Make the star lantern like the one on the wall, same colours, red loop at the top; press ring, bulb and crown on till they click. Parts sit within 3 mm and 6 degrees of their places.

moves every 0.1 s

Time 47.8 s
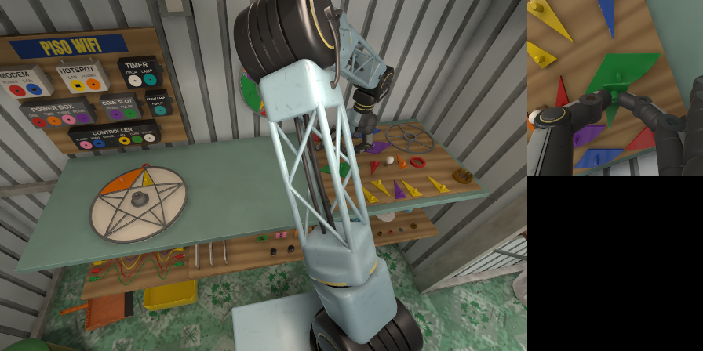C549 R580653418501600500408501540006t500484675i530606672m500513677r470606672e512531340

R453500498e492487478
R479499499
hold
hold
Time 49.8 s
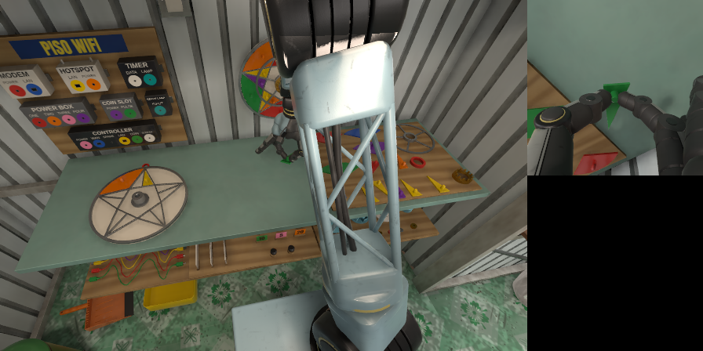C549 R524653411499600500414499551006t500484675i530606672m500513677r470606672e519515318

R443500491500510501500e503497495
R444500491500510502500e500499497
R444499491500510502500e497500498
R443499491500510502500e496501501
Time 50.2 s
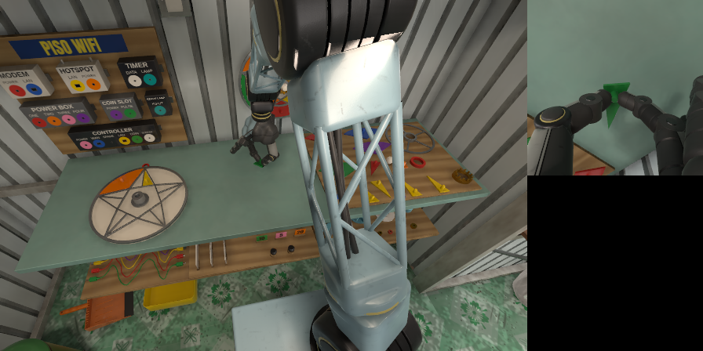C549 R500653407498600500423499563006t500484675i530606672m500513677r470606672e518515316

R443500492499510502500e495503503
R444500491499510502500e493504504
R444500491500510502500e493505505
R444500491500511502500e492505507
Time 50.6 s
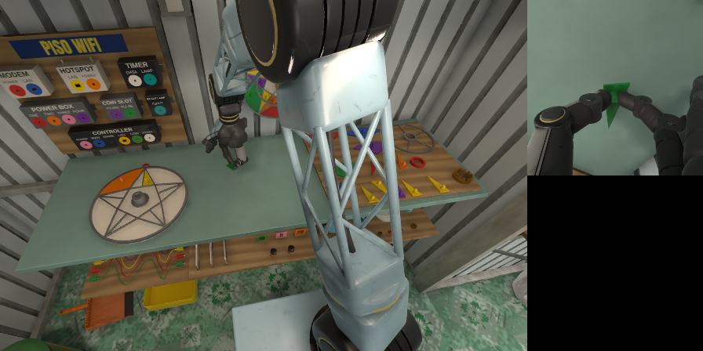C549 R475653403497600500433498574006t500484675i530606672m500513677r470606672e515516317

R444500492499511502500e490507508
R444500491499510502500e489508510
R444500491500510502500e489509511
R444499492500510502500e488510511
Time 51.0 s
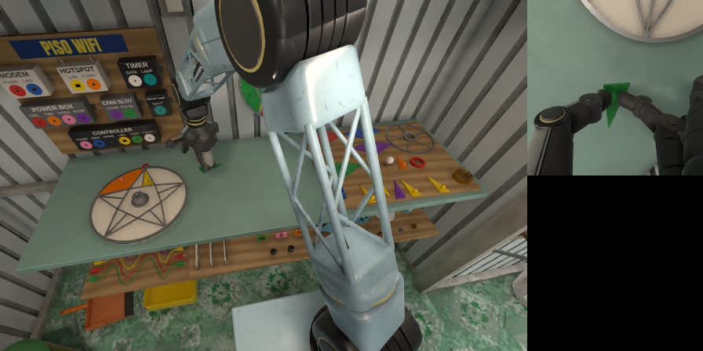C549 R451653399495600500446497584006t500484675i530606672m500513677r470606672e510520321

R444500491499509502500e485512512
R443500491499508502500e484514513
R444503491500507501500e483516515
R445506491500505501500e482518517
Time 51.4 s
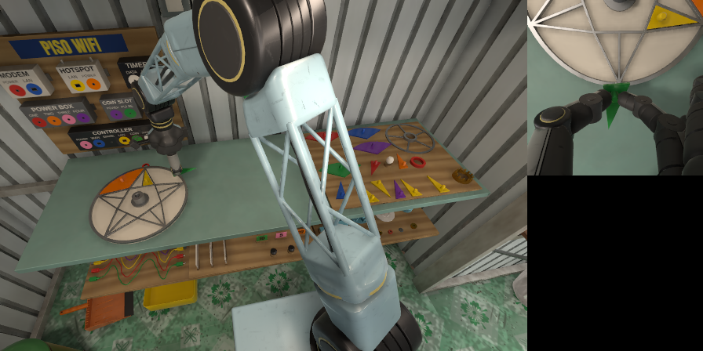C549 R426653396494600500457498590006t500484675i530606672m500513677r470606672e503526327

R453516493500503501500e482520519
R463526495e482522520
R479529497e487517515
R493524498
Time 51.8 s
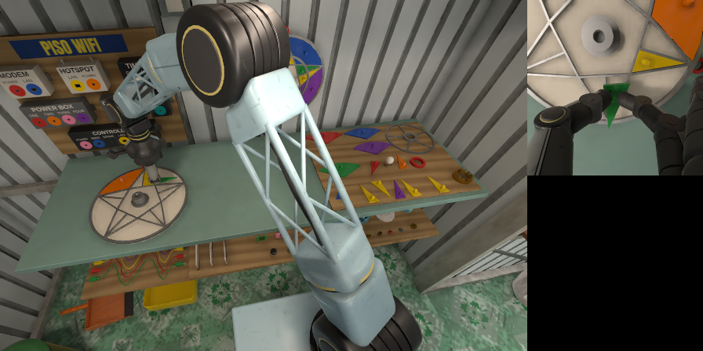C549 R410663393494600499460498592006t500484675i530606672m500513677r470606672e495535335

R501513500
hold
hold
hold
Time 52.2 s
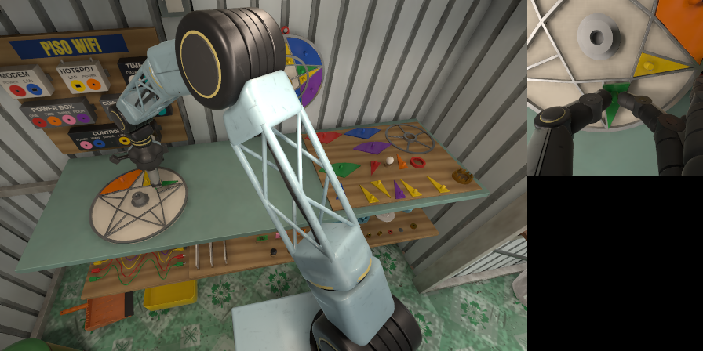C549 R410666393493600500460497591006t500484675i530606672m500513677r470606672e494536336

hold
R500504500501502502500
R500507499503502502500e504499501
R500507499502501501500e503500502
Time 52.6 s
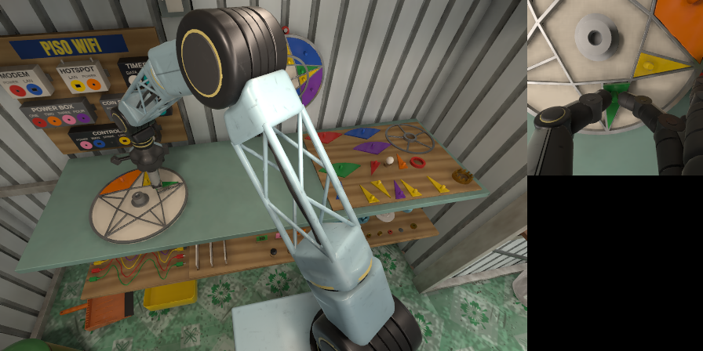C549 R410668393491600502461495592006t500484675i530606672m500513677r470606672e495536336

R500506500501501501500
R500505500
R501504500
R503502501
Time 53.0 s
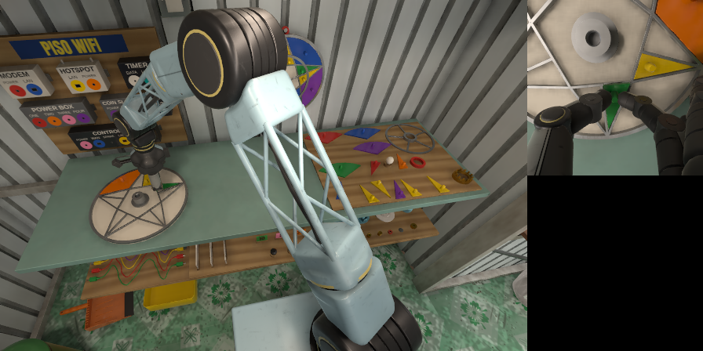C549 R410670393490600503462494592006t500484675i530606672m500513677r470606672e495536336

R504501501
R503501501501500498500
R500502500501500496500e496504502
R498503499501500495500t500513495m500478490e495506504
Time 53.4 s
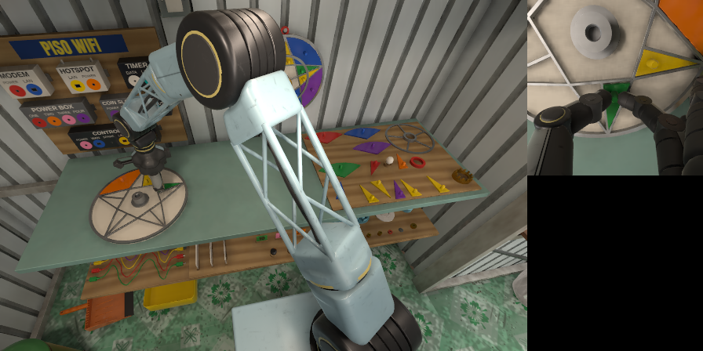C549 R411671394493600503462494592006t500484675i530606672m500513677r470606672e494537337

R498503500501500496500
hold
R499500500501500499500
R501500500
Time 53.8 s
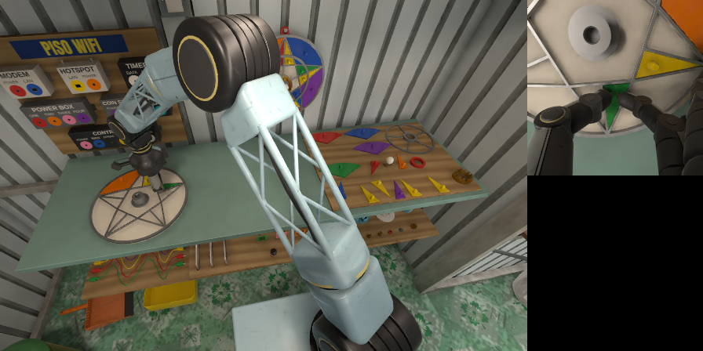C549 R410671394497600505462495592006t500484675i530606672m500513677r470606672e492538337

hold
hold
hold
Rt500507497m500489495
Rt500499500i500501500m500499500r500501500
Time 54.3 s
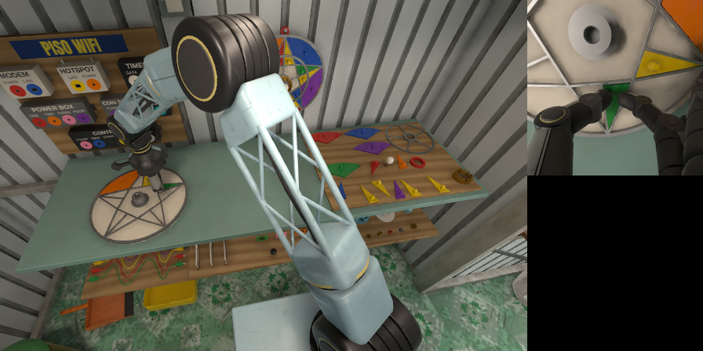C549 R410671393497600505462494592006t500483675i530606672m500513677r470606672e492538337

Rm500501500
Rt500499500
Rt500499500i500500501m500500499r500500501
R500500500t500498500i500498502m500500499r500498502
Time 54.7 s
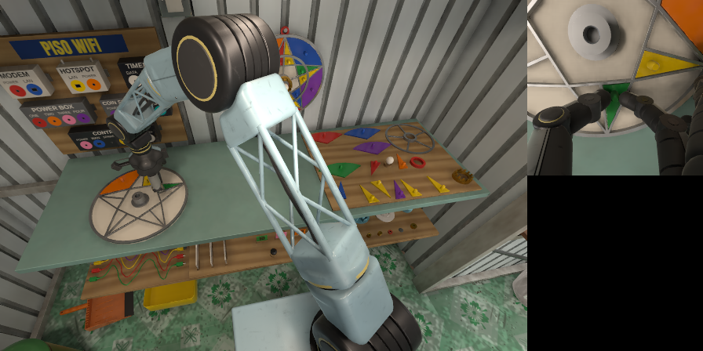C549 R410671394497600505462494592010t500482675i530607671m500515678r470607671e492538337

R500499500t500494500i500501500m500504500r500501500
R500496500t500489500i500508495m500510500r500508495
R500489500t500489500i500515489m500510500r500515489
R501481500t500494500i500512491m500507500r500512491
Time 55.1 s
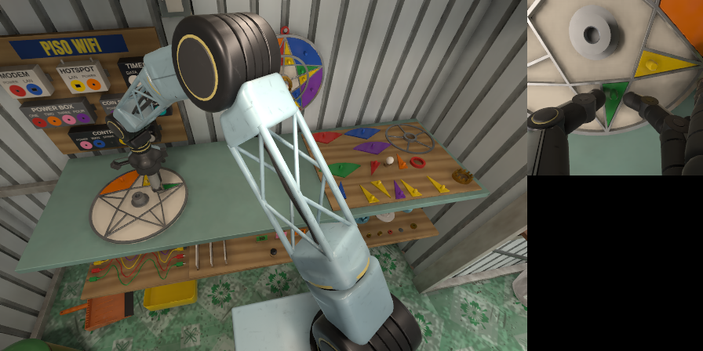C549 R410669393497600505462494592026t500474675i530612667m500523677r470612668e493537336

R506469500500499500500i500508494m500503501r500508494
R514462499i500507494r500507494
R530467498500498500500i500506495r500506495
R544478498499496499500
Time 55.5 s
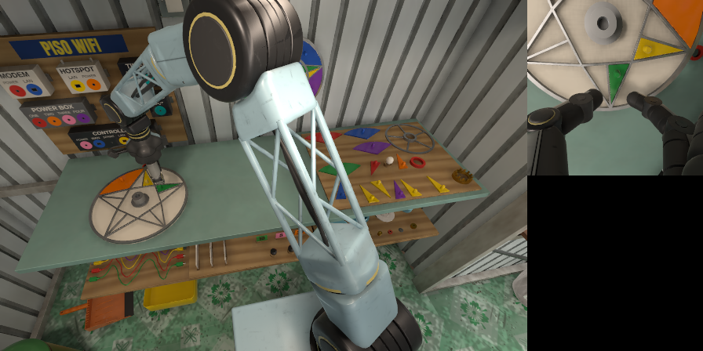C549 R417656393497600505460494591031t500471676i530622659m500526678r470622660e501529331

R553489498499493499500e537479491
R555496497499491499500e537481492
R556499496499489499500
R555500496499488499500
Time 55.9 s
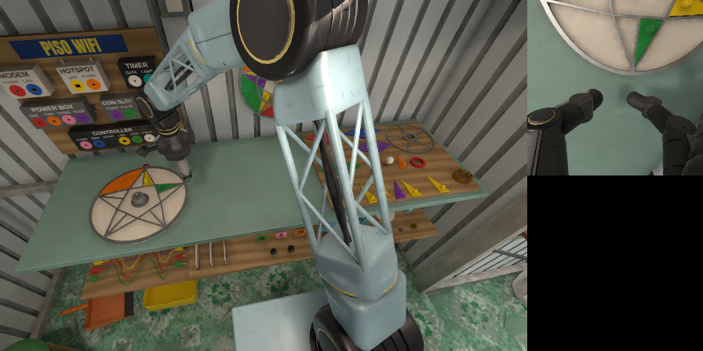C549 R440653392497600504448495586031t500471676i530624657m500526678r470624657e516520326

R555500497499487499500
R555500497499487499500
R555500498500487498500
R555500497500487498500
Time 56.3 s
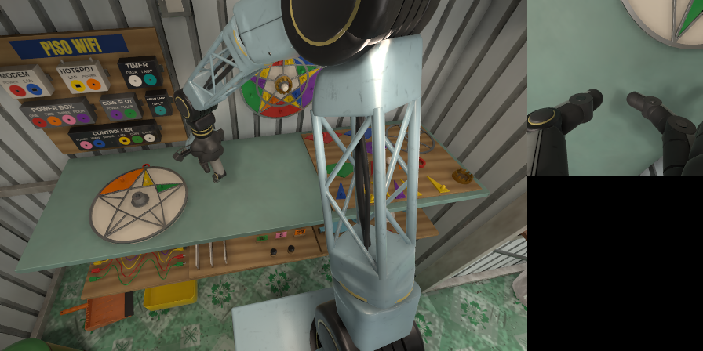C549 R464653390497600504433496574031t500471676i530624657m500526678r470624657e529514321

R555500497499487499500
R555499497499487499500
R555499497499487499500
R555500497499487499500
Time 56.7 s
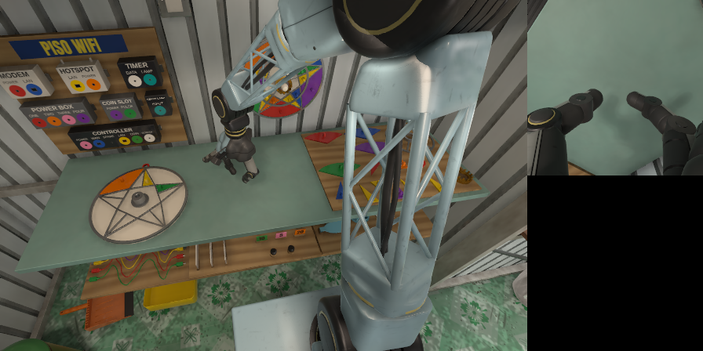C549 R488653389498600503419497559031t500471676i530624657m500526678r470624657e540510314

R555500497499487499500
R555500497499487498500
R555500497499487498500
R555500497500487499500
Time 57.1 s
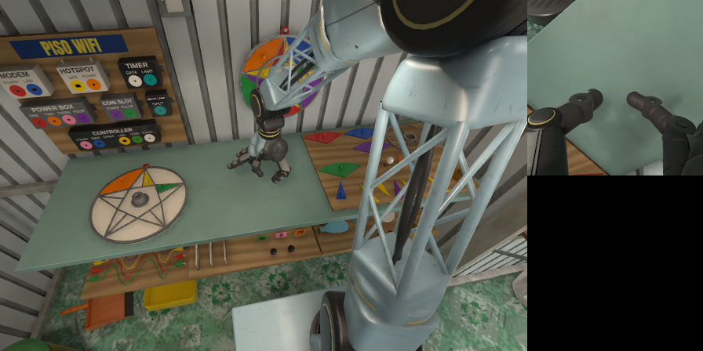C549 R512653387499600501409498542031t500471676i530624657m500526678r470624657e548507307

R555500497500487499500
R555499497499487499500
R555500497499487499500
R555500497499488499500
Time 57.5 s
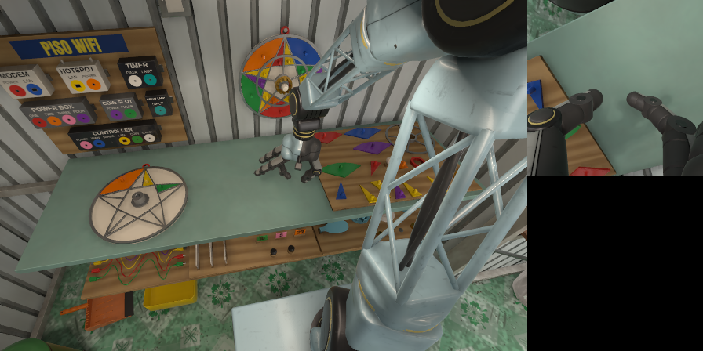C549 R535653386498600501403498523031t500471676i530624657m500526678r470624657e553506302

R555500497500489499500e504499494
R554501498500490499500e501499496
R554502497500493499500e502500499
R554505497499495499500e506502504
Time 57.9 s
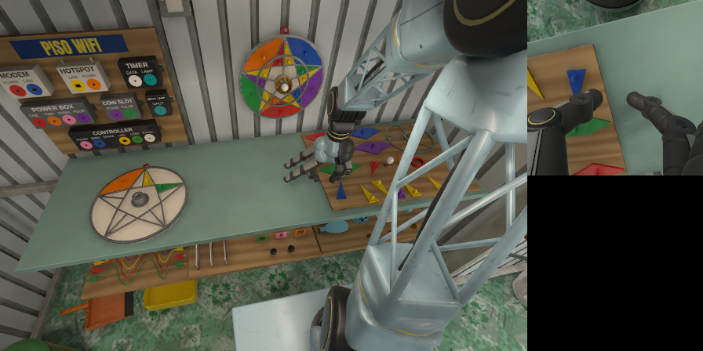C549 R559653385499600500400499509031t500471676i530624657m500526678r470624657e555505300

R547513497e508504511
R538520498500499499500e508505517
R522523499e505505519
R507520500e503505516
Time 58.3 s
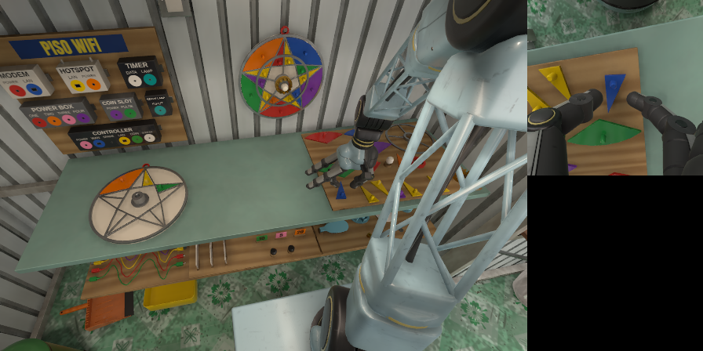C549 R575661383498600500400498506031t500471676i530624657m500526678r470624657e559507306

R500512500
R499504500500500499500
hold
hold
